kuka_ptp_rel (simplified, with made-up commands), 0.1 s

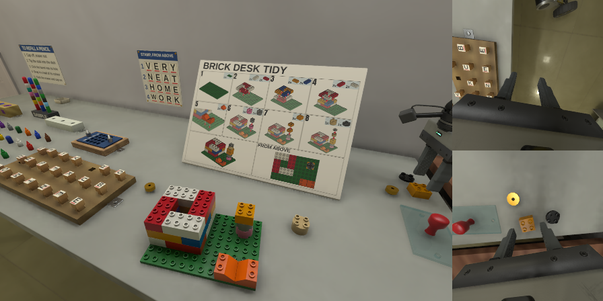R joints 94 59 -83 65 -92 101 -67, 503 -456 48, 0 1 -100, 96 -29 0, 50. L joints 128 81 -103 112 -75 110 -86, 340 380 122, 0 0 -100, -87 50 0, 44. Torso joints 217. Base. Head 0 30. Camera 131 0 335, 87 0 -50, 0 -100 0

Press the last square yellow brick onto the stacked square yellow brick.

R: PTP_REL {A1 -0.08, A2 0.09, A3 0.00, A4 0.11, A5 0.02, A6 -0.08, A7 0.03}
